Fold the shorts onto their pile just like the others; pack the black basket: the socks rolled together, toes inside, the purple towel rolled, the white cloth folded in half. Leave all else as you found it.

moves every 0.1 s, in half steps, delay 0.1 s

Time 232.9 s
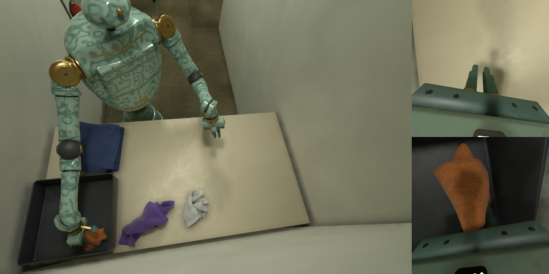C565 R382790237505590457510456411014e374717329 L541755366531590471407535507013e509733448

hold
hold
hold
hold
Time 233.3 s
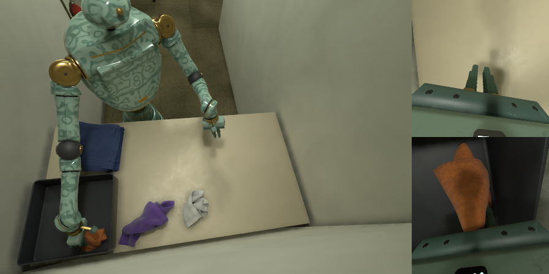C565 R382791237505590456510456411014e374717329 L541755367531590471407535507013e509733448

hold
R498498501500500500510
R498496501500500500519
hold
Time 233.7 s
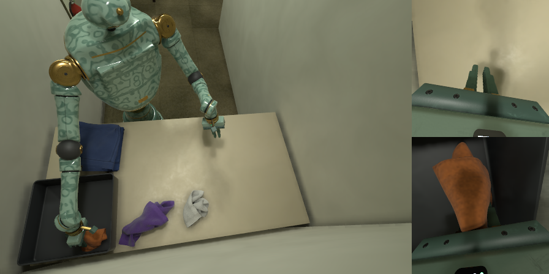C565 R382791237505590457510456411033e374718330 L541755367531590471407535507013e509733447

R500496500500500500507
R500496500
R500494500500500500507
R498494501
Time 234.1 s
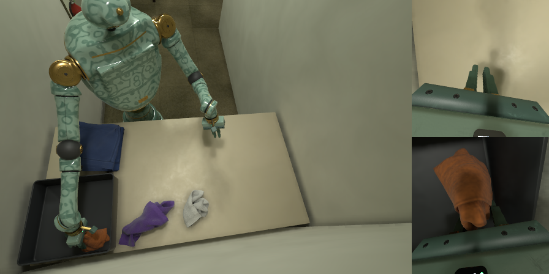C565 R382790237505590457510456411047e374718330 L541755367531590471407535507013e509733447

R500496503500500500508
hold
R498496501500500500507
R498496501
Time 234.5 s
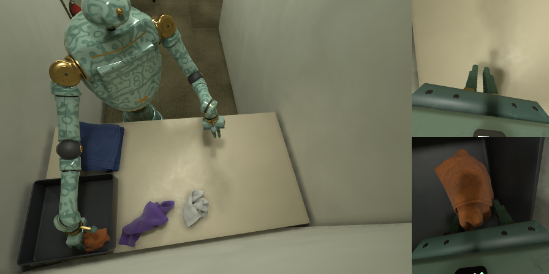C565 R382789237505590457510456411062e374719330 L541755367531590471407535507013e509733447

R498496501
hold
hold
hold
